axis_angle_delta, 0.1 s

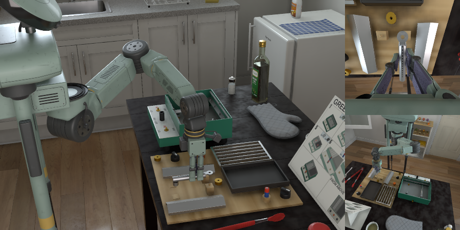R 585 -142 86, 0 0 -100, -15 -99 0, 16. Base. Camera 150 -1312 939, 27 85 -45, 95 -31 -4

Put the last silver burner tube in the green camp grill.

position: 1.6 3.8 2.4; rotation: 0.31 0.91 0.27 0.2; gripper: 0.0
base: 0.0 0.0 0.0
